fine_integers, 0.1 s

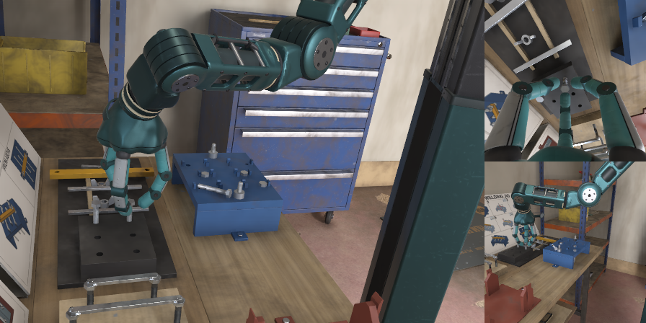R 426 353 70, 0 0 -100, -87 49 0, 22, tips 0 -19 152, 17 10 152, -17 10 152. Base. Camera 213 987 442, 7 -91 -40, -98 -14 13
42551,35254,6998,-15800,27142,3,2230,0,-1938,15222,1690,976,15210,-1685,973,15228,0,0,0

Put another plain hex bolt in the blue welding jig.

42566,35276,7023,-15797,27135,7,1404,0,-1523,15222,1292,777,15210,-1288,774,15228,0,0,-1
